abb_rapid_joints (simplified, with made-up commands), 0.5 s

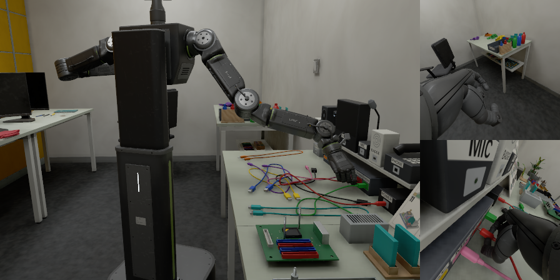R joints -24 32 75 48 -6 -54 96, -69 -774 16, 13 -29 -95, -92 -39 -1, 2, tips 15 28 90, 15 47 91, 6 39 52, -9 37 46, -19 35 43. L joints -29 70 21 127 71 -46 43, 423 300 262, 4 -50 -87, -100 -9 0, 20, tips 14 -17 91, 14 -62 91, 5 -36 62, -8 -34 55, -18 -33 50. Torso joints 821. Base. Camera -1170 -661 404, 92 33 -22, 33 -94 -1
T_ROB_R: MoveAbsJ [-23.6,32.2,75.4,48.3,-5.9,-54.3,96.0], v10, fine, tool0;
T_ROB_R: g_MoveTo 2.4;
T_ROB_R: Set_thumb [15.4,27.8,90.1];
T_ROB_R: Set_index [15.5,47.1,91.4];
T_ROB_R: Set_middle [5.6,38.5,52.2];
T_ROB_R: Set_ring [-8.8,36.9,46.0];
T_ROB_R: Set_little [-19.1,35.1,42.6];
T_ROB_L: MoveAbsJ [-29.3,70.3,20.9,126.9,71.0,-46.5,43.2], v10, fine, tool0;
T_ROB_L: g_MoveTo 19.8;
T_ROB_L: Set_thumb [13.8,-16.6,90.6];
T_ROB_L: Set_index [13.6,-61.7,91.4];
T_ROB_L: Set_middle [5.3,-36.3,62.0];
T_ROB_L: Set_ring [-8.3,-34.1,55.4];
T_ROB_L: Set_little [-17.9,-32.6,50.1];
Set_torso [821.2];
Set_base [0.0,0.0,0.0];

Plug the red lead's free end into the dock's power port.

T_ROB_R: MoveAbsJ [-23.0,33.4,75.3,46.3,-6.2,-53.2,96.4], v20, fine, tool0;
T_ROB_R: g_MoveTo 0.0;
T_ROB_R: Set_thumb [18.1,49.9,76.0];
T_ROB_R: Set_index [20.5,27.1,75.5];
T_ROB_R: Set_middle [5.6,37.5,52.2];
T_ROB_R: Set_ring [-8.8,35.9,47.0];
T_ROB_R: Set_little [-18.8,35.0,42.8];
T_ROB_L: MoveAbsJ [-29.2,70.4,20.7,126.9,70.9,-46.5,43.4], v10, fine, tool0;
